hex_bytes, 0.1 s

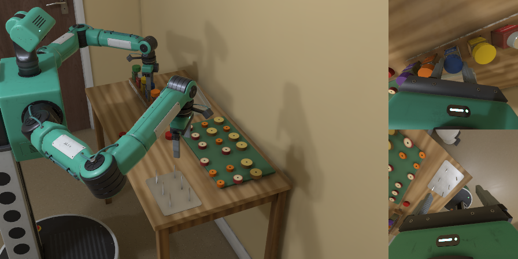R -34 870 1226, 0 100 0, -27 0 -96, 110. L -208 1044 1967, 0 100 0, 14 0 99, 44. Base. Camera 1154, 0 55 83, 100 -1 0

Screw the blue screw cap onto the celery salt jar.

800800800800800800000800800800800800800B67800800800
